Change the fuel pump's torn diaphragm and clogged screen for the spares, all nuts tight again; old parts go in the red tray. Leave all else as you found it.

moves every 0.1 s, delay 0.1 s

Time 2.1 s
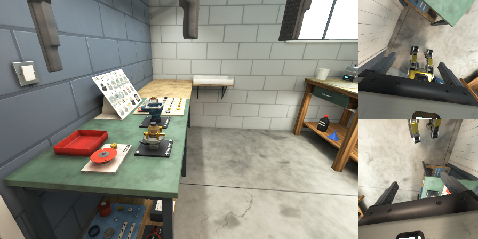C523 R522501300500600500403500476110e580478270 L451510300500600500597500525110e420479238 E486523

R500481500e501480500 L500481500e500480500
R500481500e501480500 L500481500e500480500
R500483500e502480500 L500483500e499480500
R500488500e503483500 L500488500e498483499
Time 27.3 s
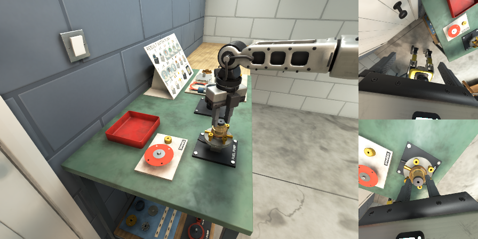C536 R539587359500600500596500527036e594523313 L438506289500600500590500543110e419473222 E475536

R501500500500559500500
R501500500500559500500e499496500
R500500500500560500500
R499500500500560500500
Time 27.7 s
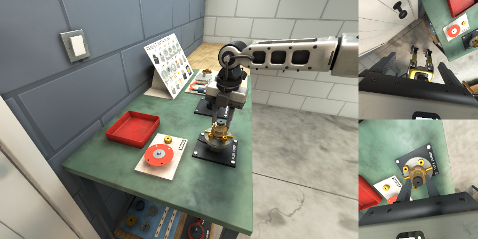C536 R539588359500600500581500442036e594522313 L438506289500600500591500542110e419473222 E475536

R500500500500560500500
R500500500500559500500e498495500
R500500500500559500500
R499500500500552500485
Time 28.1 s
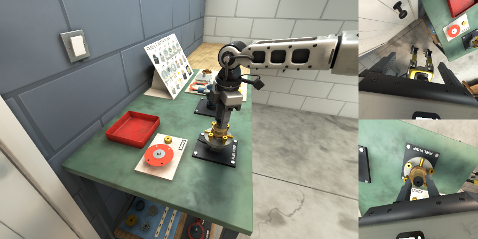C536 R539588359500600500506500400036e593520313 L438507289500600500590500543110e419473222 E475536

R500500500500511500500
R501500500500466500500
R501500500500444500500e500501500
R501500500500440500500
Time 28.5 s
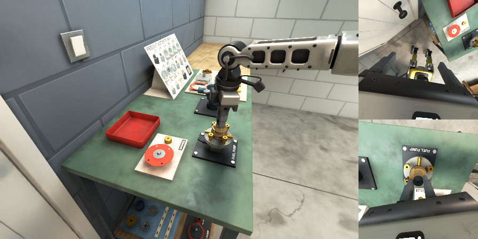C536 R539588359500600500510500400025e594521313 L438507289500600500590500543110e419473222 E475536

R500500500500440500500
R500500500500440500500
R501500500500440500500
R501500500500441500500e500500500
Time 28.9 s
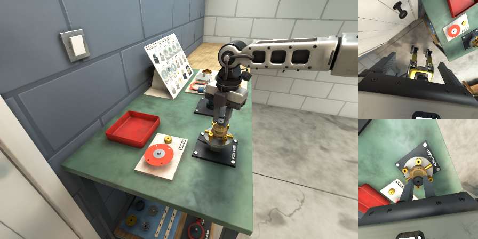C536 R539587359500600500584500446025e594522313 L438506289500600500591500543110e419473223 E475536

R500500500500441500500
R500500501500440500500
R500500501500440500500
R500500501501440500500e502501499
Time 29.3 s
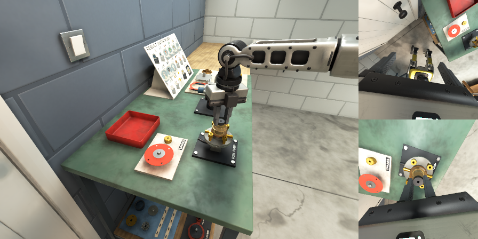C536 R539587359500600499595500531025e594522313 L438506289500600500591500543110e419473223 E475536

R500500501501440500500
R500500500500441500500
R500500500500441500500
R500500500500440500500e500500500
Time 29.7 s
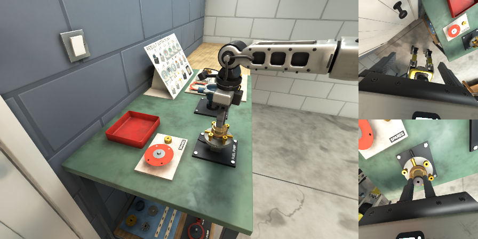C536 R539587359500600500536500593025e594524313 L438506289500600500590500543110e419473222 E475536

R500500500500440500500
R500500500500440500500
R500500500500440500500
R500500500500440500500e500500500
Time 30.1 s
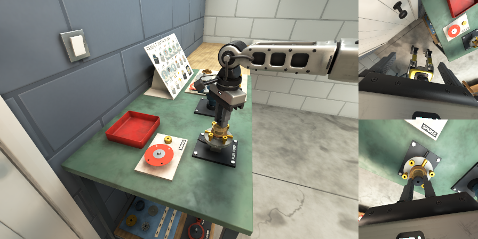C536 R539587359500600500450500587025e594525313 L438506289500600500590500543110e419473222 E475536

R500500500500440500500
R500500500500441500500
R500500500500441500500
R500500500500440500500e500501500
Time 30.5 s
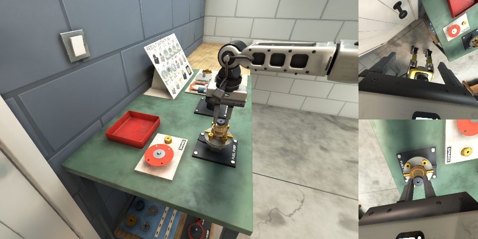C536 R539587359500600500401500516025e595525314 L438506289500600500590500543110e419473222 E475536

R500500500500440500500
R500500500500444500500
R500500500500465500500
R500500500500487500500
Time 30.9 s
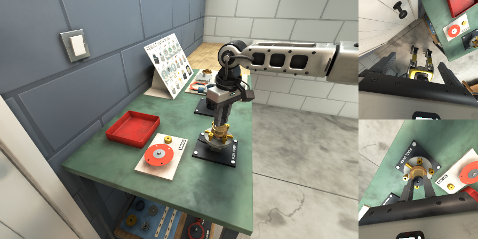C536 R539587359500600500422500438025e595526314 L438506289500600500591500543110e419473222 E475536

hold
hold
R500500500500525500511e499496500
R500500500500550500500
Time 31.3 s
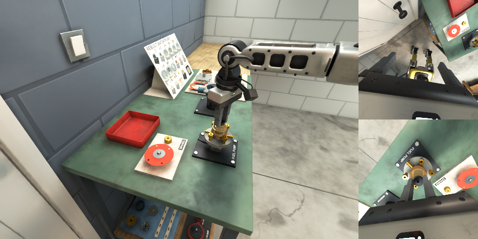C536 R539587359500600500422500437025e595526314 L438506289500600500590500543110e419473223 E475536

R500500500500559500500
R500500500500560500500
R501500500500560500500e501498499
R501500500500560500500
